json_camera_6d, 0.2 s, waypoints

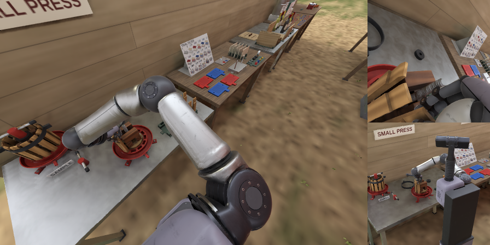R -314 75 574, 0 60 80, 22 -78 58, 4, tips 13 30 104, 20 47 105, 5 47 105, -9 36 46. Base. Head -40 52. Camera 712, 0 -61 -79
{"arm": {"position": [-0.314, 0.075, 0.574], "rotation": [-0.975, -0.177, 0.136, 0.223, -0.782, 0.583], "gripper": 0.004, "thumb": [0.013, 0.030, 0.104], "index": [0.020, 0.047, 0.105], "middle": [0.005, 0.047, 0.105], "ring": [-0.009, 0.036, 0.046]}, "base": [0.000, 0.000, 0.000], "head": [-0.697, 0.909]}

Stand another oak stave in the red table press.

{"arm": {"position": [-0.315, 0.079, 0.580], "rotation": [-0.975, -0.177, 0.135, 0.223, -0.782, 0.582], "gripper": 0.000, "thumb": [0.014, 0.041, 0.101], "index": [0.019, 0.041, 0.103], "middle": [0.004, 0.042, 0.103], "ring": [-0.009, 0.036, 0.046]}, "base": [0.000, 0.000, 0.000], "head": [-0.696, 0.909]}
